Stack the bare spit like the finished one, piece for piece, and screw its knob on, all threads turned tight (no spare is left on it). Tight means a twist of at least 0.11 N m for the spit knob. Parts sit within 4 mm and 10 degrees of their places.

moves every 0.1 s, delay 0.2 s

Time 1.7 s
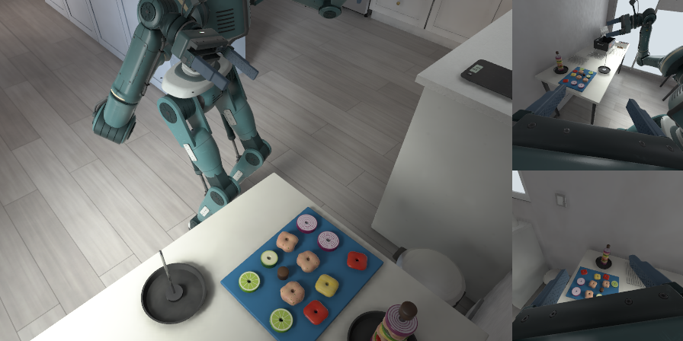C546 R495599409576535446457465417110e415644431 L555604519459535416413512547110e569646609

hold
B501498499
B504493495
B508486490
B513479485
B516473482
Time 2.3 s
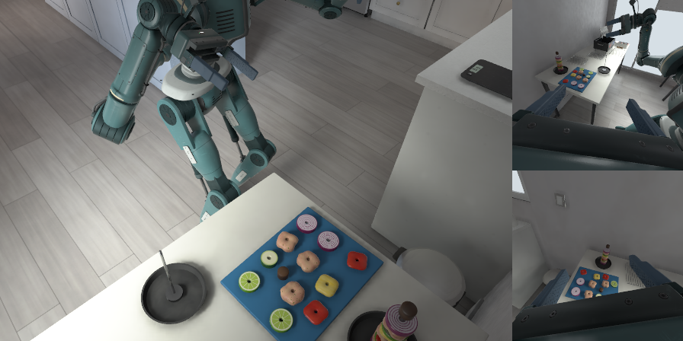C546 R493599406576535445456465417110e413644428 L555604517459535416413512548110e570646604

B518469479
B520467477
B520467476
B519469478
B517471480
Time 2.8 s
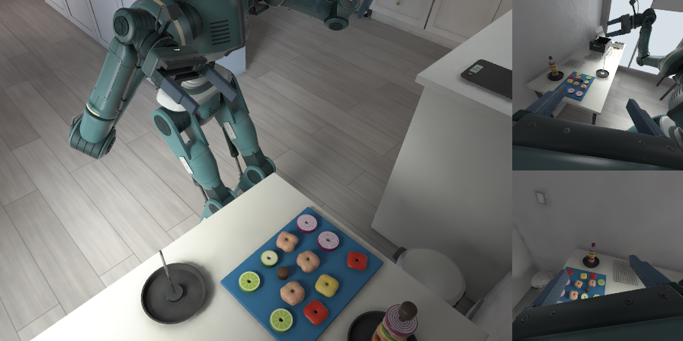C546 R483599388572535440451465421110e404644416 L551604494453535419417512554110e572646582

B514476483
B510482487
B506489492
hold
hold
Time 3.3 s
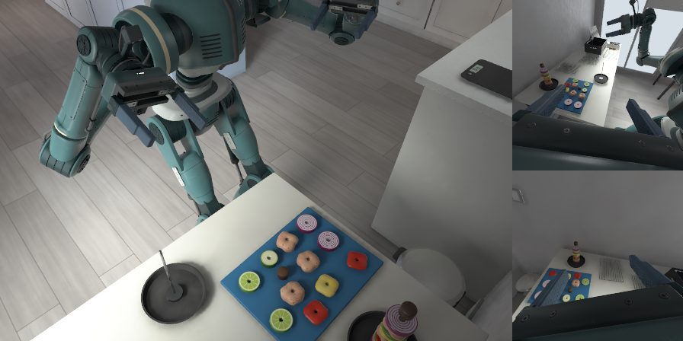C546 R470599369568535435445465424110e394644404 L546604470447536423421512560110e573646557

hold
hold
hold
hold
hold
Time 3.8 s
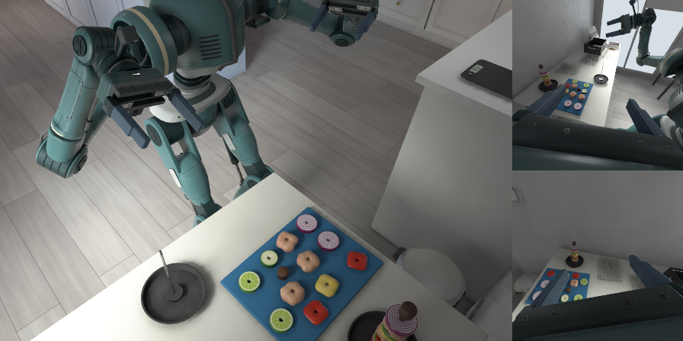C546 R469599369567535435445465424110e393644403 L546604469447535423421512560110e573646555

R506507502501500500460
R513516504503500501460
R523527506505500502460
R530536508506501502500
R534540510507501502500
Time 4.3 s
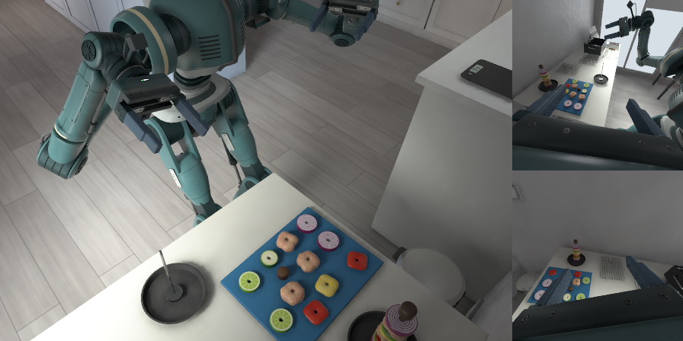C546 R473604370567537436445467423094e393645403 L546604469447535423421512560110e573646555

R535541510508500503500e510503496
R535541510508500503500e517507495
R535542510507500502500e522513497
R535542510507500502500e526517498
R535542511508500503500e530520500
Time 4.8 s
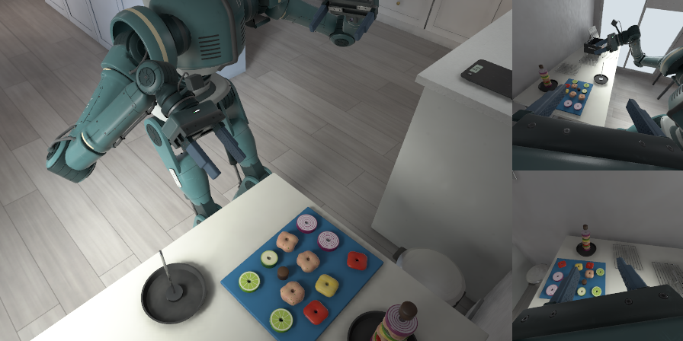C546 R492626375564549441446475420068e398647402 L546604469447535423421512560110e573646555

R535541511508500503500
R535541511507500502500
R535542511507501502500
R534541510508501502500
R534541511508500502500
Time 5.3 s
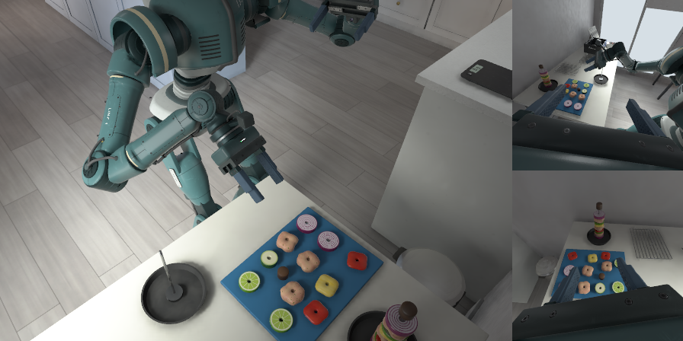C546 R513651382561561449446484417068e417660404 L546604469447535423421512560110e573646555

R534541511507500503500
R534542511507500503500
R535541511508500502500
R534541511508500502500
R532540511507500502500
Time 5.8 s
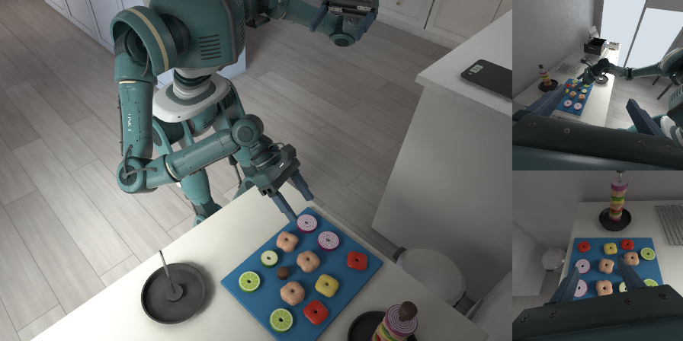C546 R530672387557570457446493416068e430667409 L546604469447535423421512560110e573646555

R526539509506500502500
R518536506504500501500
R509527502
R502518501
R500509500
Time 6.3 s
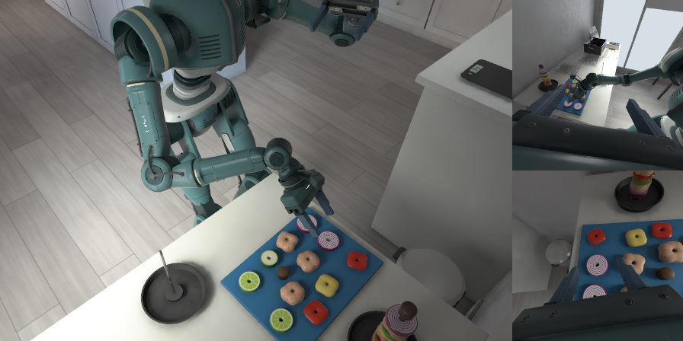C546 R544693392555576465446500416068e442672416 L546604469447535423421512560110e573646555

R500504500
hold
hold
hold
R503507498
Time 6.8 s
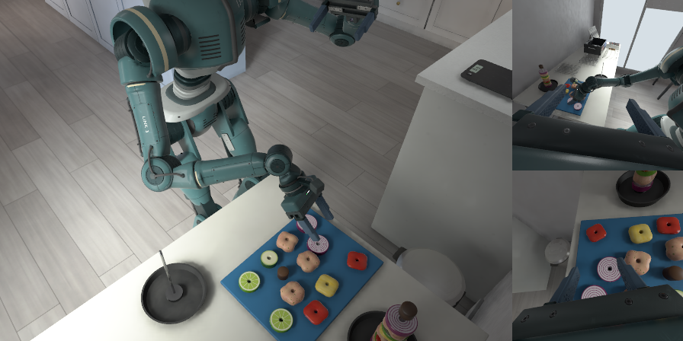C546 R544696392555575464446500416068e441673417 L546604469447535423421512560110e573646555

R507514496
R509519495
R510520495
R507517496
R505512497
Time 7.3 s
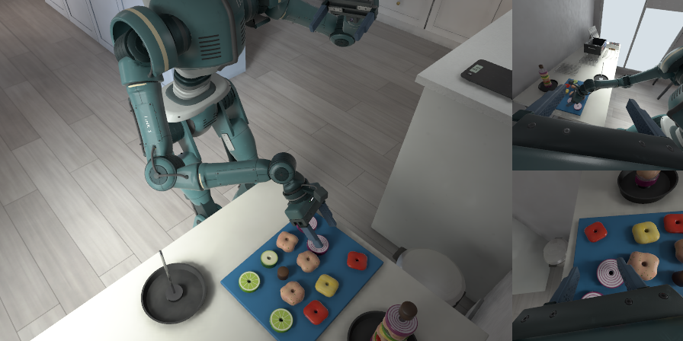C546 R547702390555575465446500416068e443673418 L546604469447535423421512560110e573646555

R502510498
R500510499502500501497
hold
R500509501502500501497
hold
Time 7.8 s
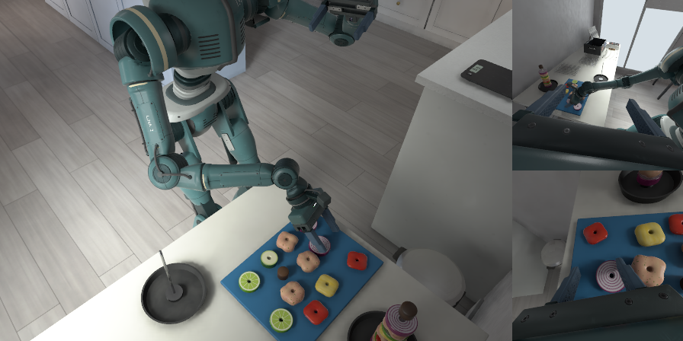C546 R549704389555575463446499416065e445673419 L545604469447535423421512560110e573646555

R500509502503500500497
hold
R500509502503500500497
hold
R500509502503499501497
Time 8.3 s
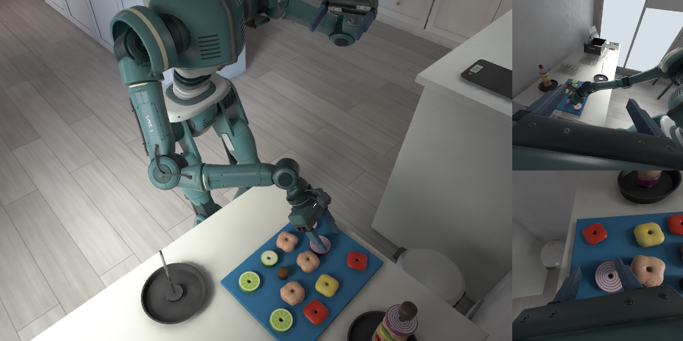C546 R549704388555574463445499416058e445674419 L545604469447535423421512560110e573646555

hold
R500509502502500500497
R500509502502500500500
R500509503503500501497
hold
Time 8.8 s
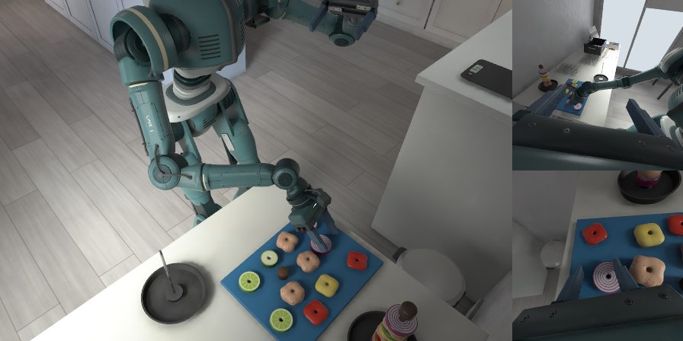C546 R549704388556574462445498416053e445674419 L545604469447535423421512560110e573646555

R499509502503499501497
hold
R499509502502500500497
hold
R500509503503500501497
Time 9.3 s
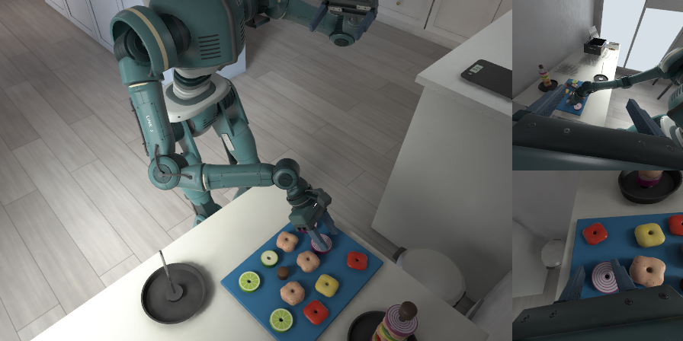C546 R549704388555574463446498416045e445673419 L545604469447535423421512560110e573646555

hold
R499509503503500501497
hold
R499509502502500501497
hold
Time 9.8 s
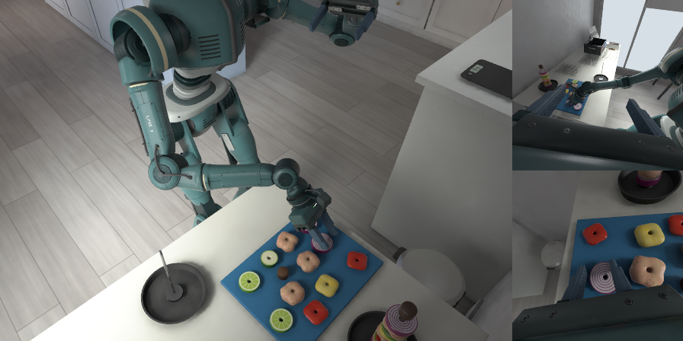C546 R549704388556574463445499416041e445674419 L545604469447535423421512560110e573646555

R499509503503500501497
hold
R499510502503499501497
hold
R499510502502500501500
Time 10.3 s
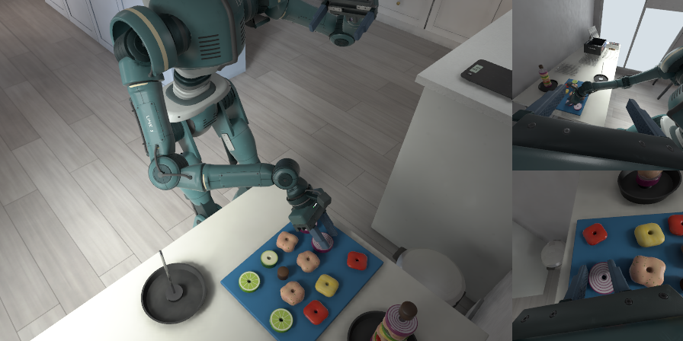C546 R549704388556574463446499416036e445674419 L545604469447535423421512560110e573646555

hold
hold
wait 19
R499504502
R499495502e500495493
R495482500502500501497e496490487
